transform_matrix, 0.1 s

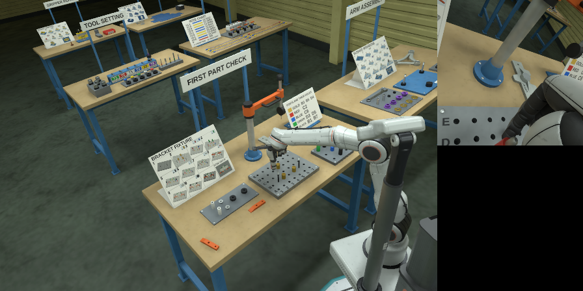R 609 272 126, 1 -1 -100, 97 -26 1, 5, tips 22 47 177, 23 84 178, 9 64 89, -14 60 80, -31 60 72. Base. Camera -630 732 1211, 81 -13 -57, -25 -96 -14
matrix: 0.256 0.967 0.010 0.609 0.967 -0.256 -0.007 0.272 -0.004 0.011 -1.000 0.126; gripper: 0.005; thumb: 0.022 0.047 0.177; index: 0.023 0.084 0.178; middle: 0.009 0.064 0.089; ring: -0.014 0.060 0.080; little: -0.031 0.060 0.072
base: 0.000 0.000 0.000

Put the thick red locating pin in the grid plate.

matrix: 0.253 0.968 0.009 0.609 0.968 -0.253 0.004 0.275 0.006 0.008 -1.000 0.090; gripper: 0.000; thumb: 0.025 0.066 0.171; index: 0.026 0.065 0.172; ring: -0.014 0.060 0.079; little: -0.030 0.059 0.073
